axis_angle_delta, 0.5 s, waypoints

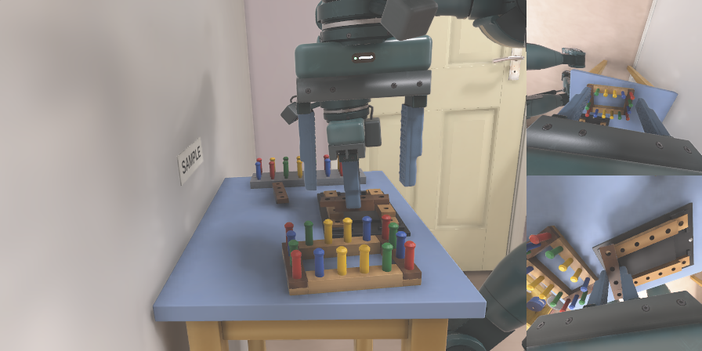R 375 -25 796, -8 1 -100, -19 -98 1, 21. L 399 168 891, 0 0 -100, 100 0 0, 80. Base. Camera 456 524 1001, 9 -95 -29, -99 -7 -7

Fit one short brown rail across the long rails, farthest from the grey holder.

right position: -1.6 -0.1 -0.6; rotation: 0.04 0.04 1.00 10.5; gripper: 0.1
left position: 0.0 -0.1 0.0; rotation: -0.86 -0.46 -0.19 0.7
base: -0.1 0.0 0.0
